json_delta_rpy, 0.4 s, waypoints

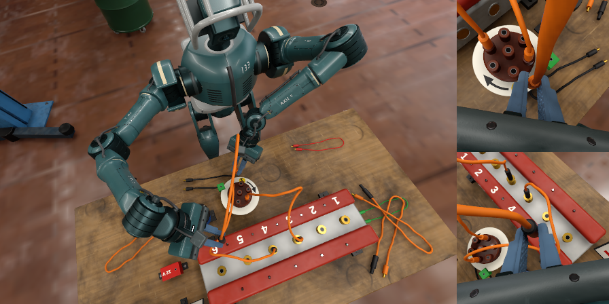R 609 -207 1140, 34 50 -79, 86 -51 4, 15. L 396 -82 978, 36 -47 -81, -82 -57 -4, 14. Base. Camera 662 -157 1711, -43 9 -90, 34 94 -7

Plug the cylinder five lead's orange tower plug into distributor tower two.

{"right": {"position": {"x": 43.3, "y": 16.1, "z": -83.0}, "rotation": {"roll": 1.6, "pitch": 0.9, "yaw": -6.0}, "grip": 0.00}, "left": {"position": {"x": 47.6, "y": 27.8, "z": 25.8}, "rotation": {"roll": 0.4, "pitch": 2.1, "yaw": 3.7}, "grip": 0.00}}
